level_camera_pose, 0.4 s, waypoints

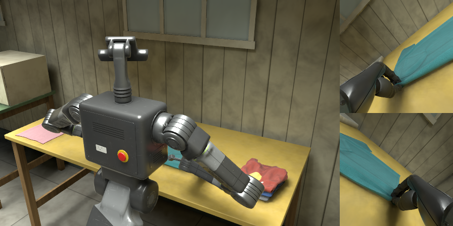R 140 876 1327, 19 93 32, 48 -37 80, 0, tips 14 42 124, 23 52 126, 4 52 126, -13 50 122, -29 53 110. L -182 877 1522, 19 93 32, -48 37 -79, 0, tips 16 -38 125, 21 -53 126, 6 -52 126, -13 -50 122, -29 -53 110. Base. Camera 905, -1 39 92, 100 2 0
R535719582519593532548463580000t500500500i500500500m500500500r500500500l500500500 L455719630519593532452537421000t500500500i500500500m500500500r500500500l500500500 B500500500

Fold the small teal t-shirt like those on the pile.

R535719581519593532548463580046t501475501i498525499m499524499r500527499l502526500 L454718630519593532452537421047t499523499i499476499m498475499r501474499l501475500
